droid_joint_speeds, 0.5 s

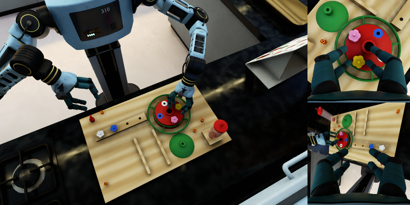R joints 47 57 -23 134 -94 90 -30, 415 -145 273, 36 47 -81, 13 -88 -45, 46, tips 19 -31 131, 19 31 131, -19 31 131, -19 -31 131. L joints 31 56 -38 110 -109 68 -107, 500 199 69, 30 -41 -86, -81 -59 0, 50, tips 19 33 131, 19 -33 131, -19 -25 129, -19 25 129. Torso joints 795. Base. Camera 805 -77 880, -41 20 -89, 42 91 1

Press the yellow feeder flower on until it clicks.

[0.00, 0.00, 0.00, 0.00, 0.00, 0.00, 0.00, 0.58, 0.000, 0.000, 0.000, 0.000, 0.000, 0.000, 0.000, 0.000, 0.000, 0.000, 0.000, 0.000, 0.13, -0.02, 0.04, -0.08, 0.09, 0.12, -0.06, 0.55, 0.000, 0.000, 0.000, 0.000, 0.000, 0.000, 0.000, -0.009, 0.004, 0.000, 0.008, 0.003, 0.000, 0.000, 0.000, 0.000]
